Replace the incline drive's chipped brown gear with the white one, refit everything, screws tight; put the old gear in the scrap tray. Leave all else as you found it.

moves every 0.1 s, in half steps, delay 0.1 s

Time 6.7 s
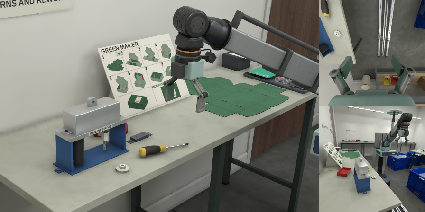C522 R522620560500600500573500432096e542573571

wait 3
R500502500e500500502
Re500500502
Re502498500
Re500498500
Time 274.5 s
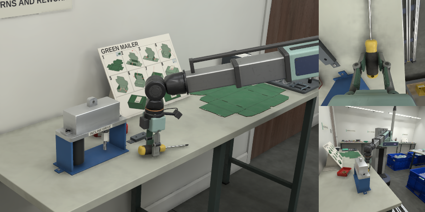C522 R502693636500600500551500414033e526630636

hold
hold
hold
R500500500500500500511
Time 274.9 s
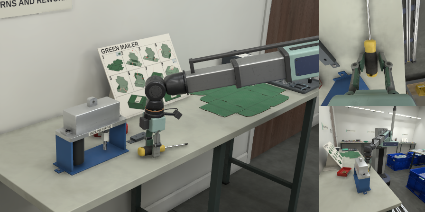C522 R502693636500600500551500414036e526630636

hold
hold
hold
R500490500
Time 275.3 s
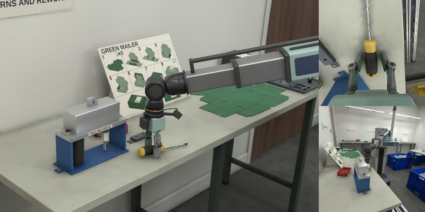C522 R502693636500600500551500414047e526630636

R500476500
R500452500500502500500
R500428500500504500500
R498400500500522500479
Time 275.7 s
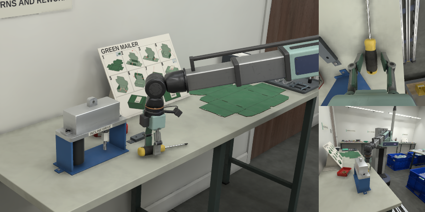C522 R502690636500600500551500414048e526628636

R498372500500548500500
R487354493500574500500
R468344485500594500500
R439352471500604500500
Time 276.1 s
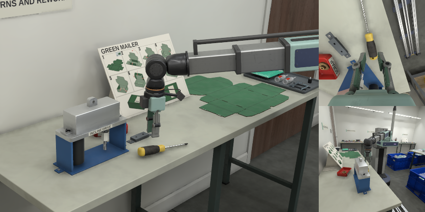C522 R502671636500600500532500405026e526612636

R409370457500608500500
R383392444500610500500
R364412436500610500500
R355426432500610500500
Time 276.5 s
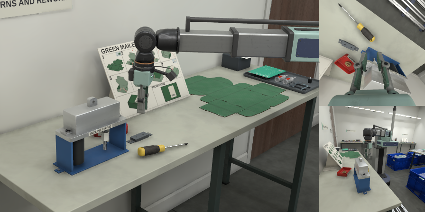C522 R490649630500600500475500403026e515593631

R351434429500608500500
R349438428500610500500
R349440430500610500500
R351450429500610500500
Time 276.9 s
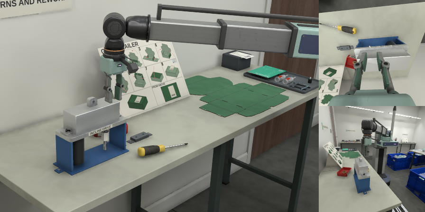C522 R466638619500600500424500435026e491582621

R351468431500610502500
R368500438500610502500
R394540450500610502500
R430574465500610500500
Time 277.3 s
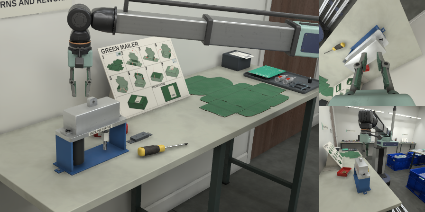C522 R442631608500600501400500491026e467577611

R461592482500608500500
R483592492500598502500
R496582499500580502500
R500566500500554502500
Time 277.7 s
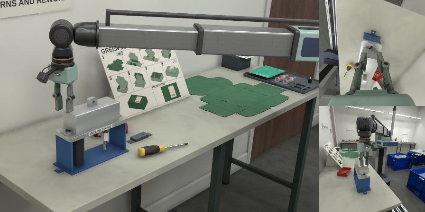C522 R433644604501600501413500548026e457588607

R500548500500530500500
R500532500
hold
hold
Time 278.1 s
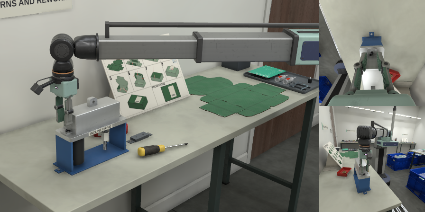C522 R433653603500600500427500568026e458596607

hold
hold
R500514502500500500497
R502526502
R502534502
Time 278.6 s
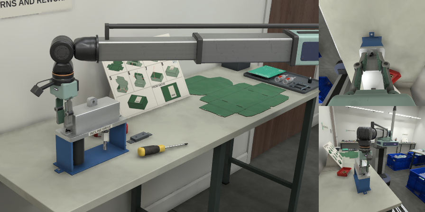C522 R433654603500600501427500568026e458597607

R500530500
R500522500
R500516500
hold
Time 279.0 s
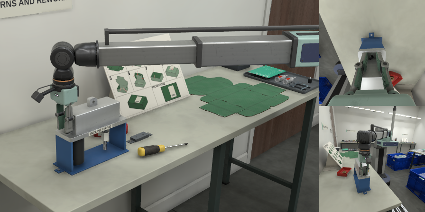C522 R433659604500600501427500568023e458602607

R500506500
hold
R500502500500500500477
hold
hold
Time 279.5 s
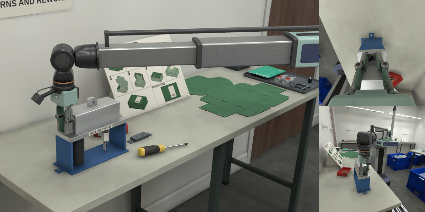C522 R433660604500600500427500568024e458603607

hold
hold
hold
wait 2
R500488500
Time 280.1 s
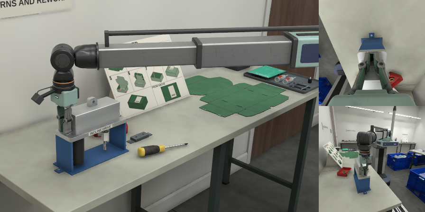C522 R433660604500600500427500568009e458603607

R500470500
R500444500
R502422500
R507402495500498500500
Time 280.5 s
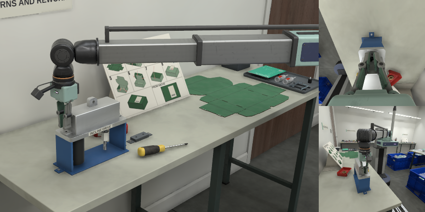C522 R433655604500600501427500568009e458599607

R519394488
R544418472500496500500
R570458457
R591516443
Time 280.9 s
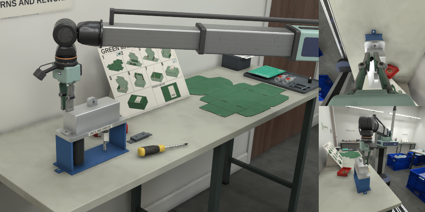C522 R437640601500600500426500567009e460585606

R603558435500498500500
R598596438500498500500
R589622445
R566640458500496500500
